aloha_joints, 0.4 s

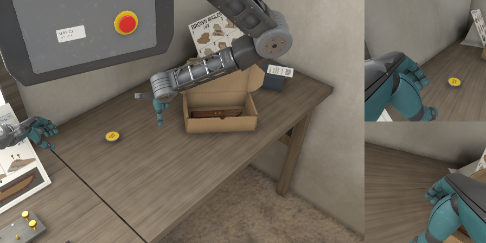R joints -22 52 -49 116 -29 -64 102, 235 -262 129, 0 0 -100, 92 -39 0, 82, tips 15 0 125, 21 99 126, 4 95 125, -12 96 122. L joints -25 50 -40 109 70 -2 -13, 235 118 163, -6 -57 -82, -93 34 -16, 44, tips 15 -17 124, 21 -77 126, 4 -76 126, -12 -76 121. Torso joints 652. Base. Camera -716 140 966, 68 -35 -65, -45 -89 1
[-0.433, 0.871, -0.706, 1.903, 1.227, -0.043, -0.224, 0.46, 0.015, -0.017, 0.124, 0.021, -0.077, 0.126, 0.004, -0.076, 0.126, -0.012, -0.076, 0.121, -0.376, 0.901, -0.863, 2.020, -0.502, -1.121, 1.783, 0.86, 0.015, 0.000, 0.125, 0.021, 0.099, 0.126, 0.004, 0.095, 0.125, -0.012, 0.096, 0.122, 0.652, 0.000, 0.000, 0.000]

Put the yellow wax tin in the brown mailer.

[-0.359, 0.949, -0.807, 1.902, 1.274, 0.029, -0.202, 0.46, 0.015, -0.017, 0.124, 0.021, -0.076, 0.126, 0.004, -0.076, 0.126, -0.013, -0.076, 0.121, -0.198, 0.573, -0.942, 1.842, -0.516, -1.248, 1.654, 0.84, 0.015, -0.001, 0.125, 0.021, 0.096, 0.126, 0.004, 0.095, 0.125, -0.012, 0.096, 0.122, 0.652, 0.000, 0.000, 0.000]
